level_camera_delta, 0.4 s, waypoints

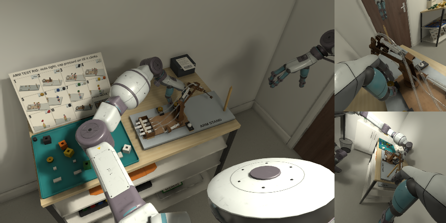R 605 792 903, -1 100 0, -100 -1 -1, 119, tips 21 -14 152, 30 130 154, 6 130 155. L 81 953 914, 5 98 -18, -96 0 -28, 17, tips 26 -37 153, 33 -74 153, 8 -75 153. Base. Camera 1015, 3 75 67, 100 -4 0

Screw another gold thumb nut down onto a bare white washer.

R500501500500500500500t500500500i500500500m500500500 L500499502500460500503t500501499i500498499m500498499 B500500500
